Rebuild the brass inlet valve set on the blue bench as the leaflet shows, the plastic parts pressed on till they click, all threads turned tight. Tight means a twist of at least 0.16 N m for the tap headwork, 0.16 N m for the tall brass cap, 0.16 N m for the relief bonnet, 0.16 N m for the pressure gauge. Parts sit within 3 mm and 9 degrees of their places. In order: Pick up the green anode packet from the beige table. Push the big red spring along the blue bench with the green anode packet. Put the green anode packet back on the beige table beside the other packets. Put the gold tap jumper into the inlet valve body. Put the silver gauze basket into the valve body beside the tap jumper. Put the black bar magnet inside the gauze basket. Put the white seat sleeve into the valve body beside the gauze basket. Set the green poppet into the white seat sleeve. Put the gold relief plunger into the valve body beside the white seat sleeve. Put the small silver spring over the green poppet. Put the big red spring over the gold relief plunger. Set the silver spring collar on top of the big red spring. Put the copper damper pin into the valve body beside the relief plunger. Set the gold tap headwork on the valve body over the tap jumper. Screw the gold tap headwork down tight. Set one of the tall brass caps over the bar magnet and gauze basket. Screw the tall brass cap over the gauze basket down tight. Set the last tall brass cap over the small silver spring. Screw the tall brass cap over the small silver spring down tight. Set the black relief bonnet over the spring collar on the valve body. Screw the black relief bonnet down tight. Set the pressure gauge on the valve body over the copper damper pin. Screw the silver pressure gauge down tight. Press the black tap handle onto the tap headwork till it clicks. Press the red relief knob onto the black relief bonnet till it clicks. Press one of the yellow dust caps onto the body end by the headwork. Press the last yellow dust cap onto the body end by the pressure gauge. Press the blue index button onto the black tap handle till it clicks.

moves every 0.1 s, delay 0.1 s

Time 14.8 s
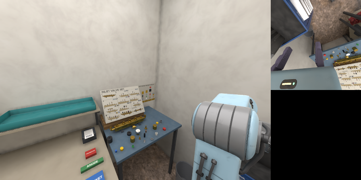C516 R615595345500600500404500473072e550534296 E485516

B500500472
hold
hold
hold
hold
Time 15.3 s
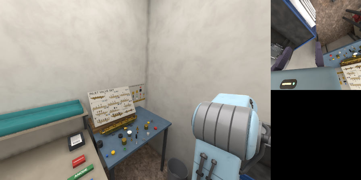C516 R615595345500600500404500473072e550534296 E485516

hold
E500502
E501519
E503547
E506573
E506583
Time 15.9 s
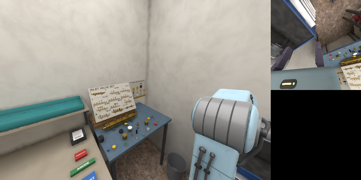C520 R615594344500600500404500473072e551532296 E486520

E505570
hold
hold
hold
hold
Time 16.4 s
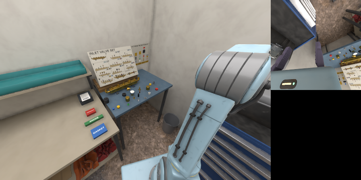C538 R618587343500600500403500476072e552526296 E487538

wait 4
R500500501
R499500504500501500500
R498501507501503500500
R498501510501504500500
R498501513501505500500
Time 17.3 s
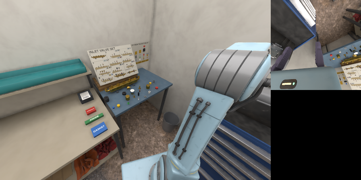C539 R618587344500600501403500478072e552526297 E487538

R497502516501506500500
R495502519501507500500e502502506
R494503521501508500500e503502506
R494503524502509500500e502503509
R492504527502509500500e501504511
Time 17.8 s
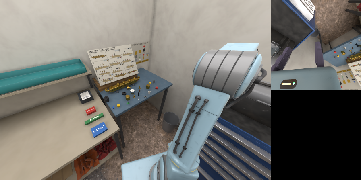C539 R615588353500600503401500489072e553527301 E487538

R490505528502510501500e501505512
R489505530503512502500e502505513
R487505533503513502500e502506514
R486507534503513502500e502506515
R484508535503514503500e502507515
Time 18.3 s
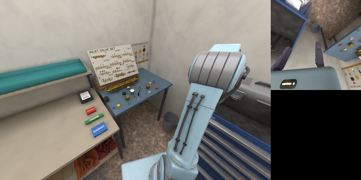C539 R610591369499600507401498510072e554530308 E487538

R482508536503514504500e503507516
R480509538504515505500e503508516
R479510538504516506500e503509517
R477510537503517507500e503509517
R475510537502517507500e503509517
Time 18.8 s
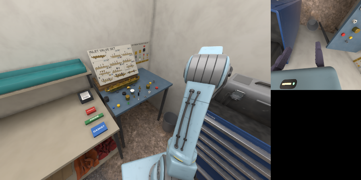C539 R599595389494599514408489537072e555534317 E487538

R473510536502517508500e503510517
R471510536502518510500e503511517
R471510535502518511500e503511516
R470510534501518511500e503512516
R469509532500518512500e503512516
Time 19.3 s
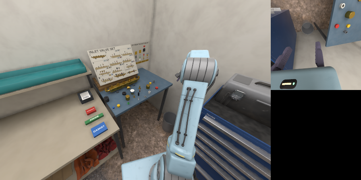C539 R584601408483596520428474564072e557540326 E487538

R468508531499518513500e503512515
R468508530499518513500e504512515
R468507528498517514500e503512514
R469505525497517514500e503512514
R469505524496517514500e503512513
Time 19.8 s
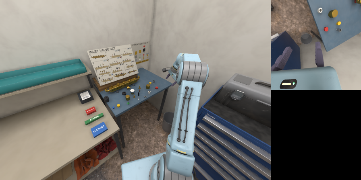C539 R566605424468591526461463584072e558546335 E487538

R470504522496516515500e503512512
R472503520496515515500e503512511
R474502519495515514500e503512511
R475501518495514514500e503511510
R476500516494513514500e503511509
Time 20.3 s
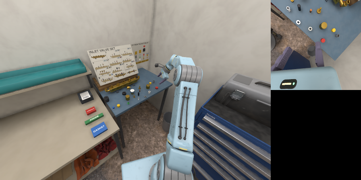C539 R550607436453583530498466594072e559553342 E487538

R478499514494512514500e503510509
R480499513494511513500e503510508
R482498511494510512500e502509507
R484498510494509511500e502509506
R485498509495508510500e502507505
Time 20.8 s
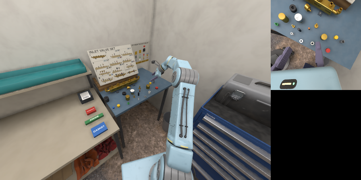C539 R538607443440574532527481594072e561559347 E487538

R487498508495508509500e502507504
R489498506495507508500e502506504
R492498505496505507500
R494498505497504506500
R495499503498503505500
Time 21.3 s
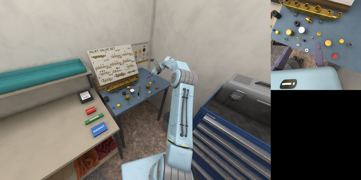C539 R532605447434567533541495591072e561562349 E487538

R496499502499502503500
R498499501499501502500
hold
hold
hold
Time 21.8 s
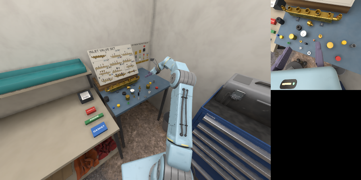C539 R530605448431564534544500590072e561563350 E487538

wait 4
R490497498500502499500
R479494496499503498500
R466489493498505497500
R460488492497507497500
R454486490497507497500
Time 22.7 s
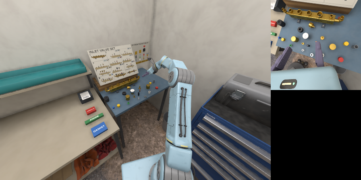C539 R522602447434566536548500588072e555558347 E487538

R455487490498507497500
R455487490498507497500
R455485489497507497500e471487488
R456486491497507497500
R456486491498507497500
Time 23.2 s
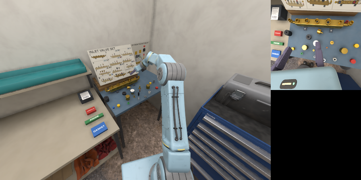C539 R498595441443572541560502580072e539549340 E487538

R453486490498507496500
R455486490497507496500
R455486490497507497500
R456486490498507497500
R455486490498508497500
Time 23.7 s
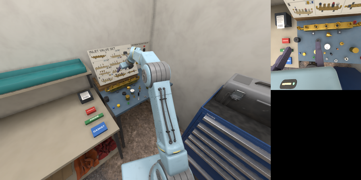C539 R473587435453577544570501572072e521547335 E487538

R456487490498507497500
R464490492498506497500
R475493494499504498500
R487496497499502499500
hold
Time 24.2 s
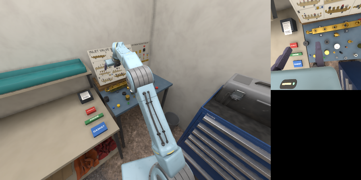C539 R453581430463581546578500563072e505551333 E487538

hold
hold
R499500500
hold
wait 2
R496505494500497497500
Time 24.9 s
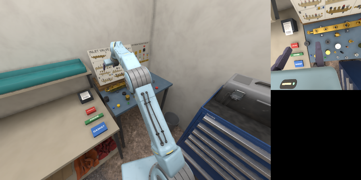C539 R452581430463581546578500563072e504552333 E487538

R490511488499493494500
R484517481499490492500
R482521477499488490500
R480522473498486488500
R480523474498486488500
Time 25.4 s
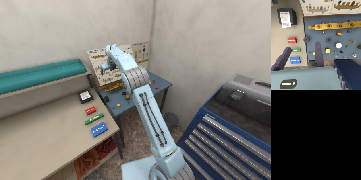C539 R446588422467585540568492573072e501551330 E487538

R480523475498486488500
R480522474498486488500
R480523474498486488500
R480523475498486488500
R481522475498486488500
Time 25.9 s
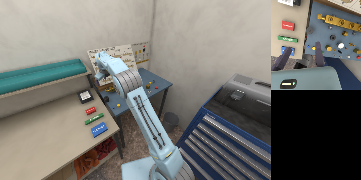C539 R436600408478593530543482588072e493552326 E487538

R480522474498486489500
R480522474498486489500
R480522475498486488500e484510496
R480523475498486488500
R481521476499487488500
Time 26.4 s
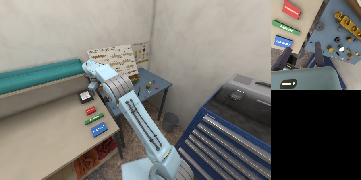C539 R425612394492597523513478597072e484556322 E487538

R481522475499486488500
R481522475498486489500
R481522475498487489500
R480522475498486488500
R481521476498486488500
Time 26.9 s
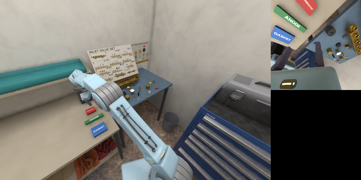C539 R415624380507598521483480597072e473563318 E487538

R481521476498486488500
R480522475499486488500
R481522476499487489500
R481521476498487489500
R481523476498486489500
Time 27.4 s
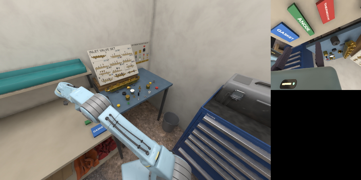C539 R405636367523595523455490589072e461575313 E487538

R483532480499488490500
R488540485499491492500
R493539492
R498529497500498499500
R500516499
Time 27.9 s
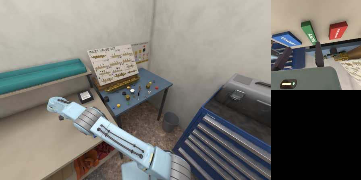C539 R398653357533591526439500579072e452591308 E487538

R499505500500500500500
R500500500
hold
hold
hold
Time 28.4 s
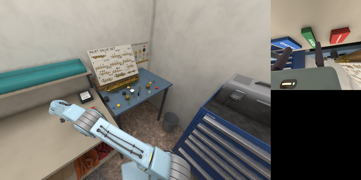C539 R397657357533591526438500579072e451593308 E487538

hold
R502507500500500500472
R504515499
R504520498
R503520498
R501519499
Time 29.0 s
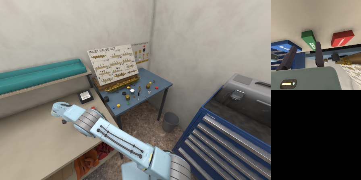C539 R398663357533591526438500579049e451593308 E487538

R501516499500500500491
R501509499
R501502498
hold
hold
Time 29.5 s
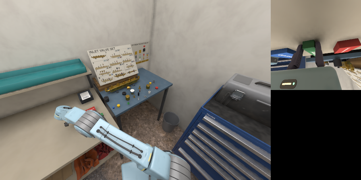C539 R399669356533591526438500579035e450595308 E487538

hold
R500500500500500500465
hold
hold
hold
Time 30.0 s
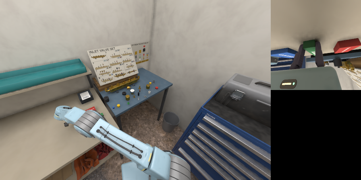C539 R399669356533591526438500579029e450595308 E487538

hold
hold
R500494500
R500482500
R501468500
R500460500
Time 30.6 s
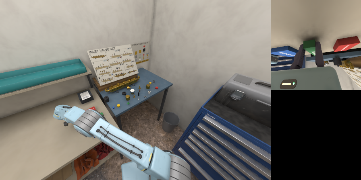C539 R399666356533591526438500579029e451593308 E487538

R504461505501502502500
R512470515503506507500
R520478525505509511500e523464511
R522484529505510513500
R523486531506510514500
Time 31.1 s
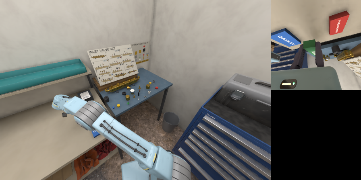C539 R404648362526593527445491583029e458578309 E487538

R524486531506511514500
R525486531506511514500
R525487532506511514500
R524487531506510514500
R523486531506510514500
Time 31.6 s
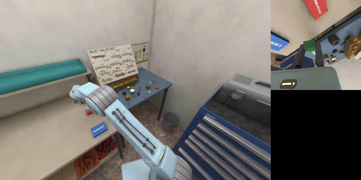C539 R416641379507594534468470590029e472563315 E487538

R524486531506511514500
R524486531506511514500
R525486532506511515500
R525486532506510515500
R525486531506510514500
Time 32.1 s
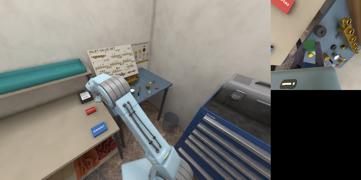C539 R429634396490589544497456590029e483554319 E487538

R524485531506510514500
R525485532506511514500
R525486532506511514500
R525486531506511514500
R526485532506510514500
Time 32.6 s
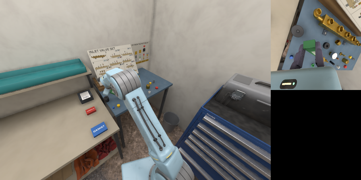C539 R442626414477579556527450582029e494550324 E487538

R525485532506510514500
R525486531506511514500
R526486532506511514500
R526485532506510514500
R526485532506511515500
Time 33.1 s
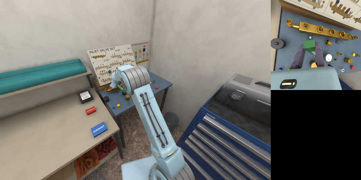C539 R456618432470566569556453568029e503550330 E487538

R526485531506511515500
R526486531507510514500
R527485532507511514500
R525485531506511514500
R526485532506511514500
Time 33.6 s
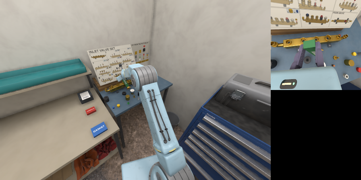C539 R469610449470549582580466550029e511553338 E487538

R527485531506510514500e518510517
R527485531506510514500e519512518
R528485531507511514500e516514517
R527486531507511515500e513516517
R525486528506510513500e509516515
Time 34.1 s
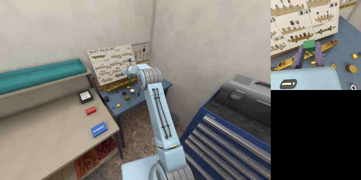C539 R483602467477532592595485529029e520559347 E487538

R519489522504507510500
R511493513503505506500
R505497505
R501499501
R500500500500500501500
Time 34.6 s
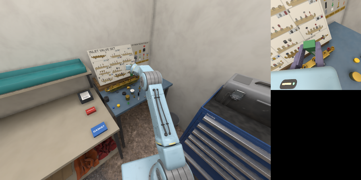C539 R492597477484523596599499517029e522565352 E487538

hold
hold
hold
hold
R496502501501498496500
R491504503501495492500
